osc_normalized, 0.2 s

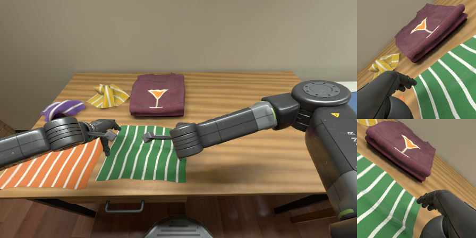R 418 -9 880, 1 0 -100, 100 -6 1, 96, tips 15 -12 123, 22 106 124, 4 106 126, -12 106 122, -28 105 102. L 434 263 878, 1 0 -100, -100 7 -1, 96, tips 15 12 123, 21 -104 125, 4 -106 125, -12 -107 121, -28 -104 102. Base. Head 0 46. Camera 121 2 1374, 65 0 -76, 0 -100 0

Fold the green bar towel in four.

[-0.001, 0.004, -0.077, 0.000, 0.000, 0.000, -1.00, 0.000, 0.000, 0.000, 0.000, 0.000, 0.000, 0.000, 0.000, 0.000, 0.000, 0.000, 0.000, 0.000, 0.000, 0.000, 0.000, -0.004, -0.080, 0.000, 0.000, 0.000, -1.00, 0.000, 0.000, 0.000, 0.000, 0.000, 0.000, 0.000, 0.000, 0.000, 0.000, 0.000, 0.000, 0.000, 0.000, 0.000, 0.000, 0.000, 0.000, 0.000, 0.000]
